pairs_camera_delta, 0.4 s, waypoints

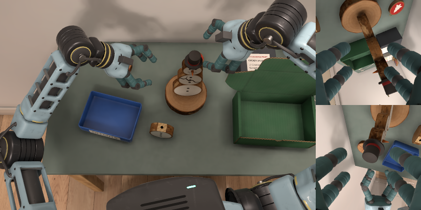R 134 -130 758, -35 5 93, -3 100 -6, 52, tips 19 -34 131, 19 34 131, -19 34 131, -19 -34 131. L -35 -93 849, 64 15 75, 20 -98 2, 45, tips 19 31 131, 19 -30 131, -19 -30 131, -19 30 131. Base. Camera 975, 1 -36 -93

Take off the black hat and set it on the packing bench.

R: position x=-28 y=-10 z=+10 rotation rx=-15.5 ry=-6.5 rz=+16.2 grip=+1 thumb thumb_x=+0 thumb_y=+0 thumb_z=+0 index index_x=+0 index_y=+0 index_z=+0 middle middle_x=+0 middle_y=+0 middle_z=+0 ring ring_x=+0 ring_y=+0 ring_z=+0 | L: position x=+44 y=-8 z=+32 rotation rx=-19.3 ry=-3.0 rz=-11.7 thumb thumb_x=+0 thumb_y=+0 thumb_z=+0 index index_x=+0 index_y=-1 index_z=+0 middle middle_x=+0 middle_y=-1 middle_z=+0 ring ring_x=+0 ring_y=+1 ring_z=+0
